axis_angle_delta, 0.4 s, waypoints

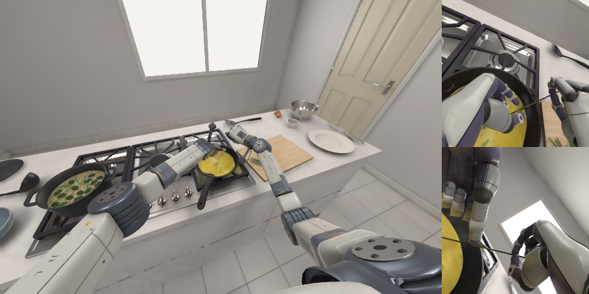R 741 -325 132, 77 0 -64, 56 50 66, 0, tips 16 36 106, 20 48 107, 6 45 63, -10 43 56, -22 42 51. L 691 -260 103, 9 -81 -58, -89 -33 32, 5, tips 15 -33 124, 15 -62 125, 7 -44 72, -10 -40 64, -21 -39 58. Base. Camera 130 -31 613, 72 -28 -63, -37 -93 0

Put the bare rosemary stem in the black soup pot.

right position: 1.0 -1.7 1.0; thumb: 0.1 0.6 -0.3; index: 0.0 -0.5 -0.4; middle: 0.0 0.0 0.0; ring: 0.0 -0.1 0.0; little: 0.1 -0.1 0.0
left position: -0.5 0.9 -0.4; rotation: 0.94 0.34 0.04 0.7; gripper: 0.2; thumb: 0.0 -0.2 -0.1; index: 0.0 0.2 0.0; middle: 0.0 0.0 -0.1; ring: 0.0 -0.1 -0.1; little: 0.0 -0.1 -0.1
base: 0.0 0.0 0.0
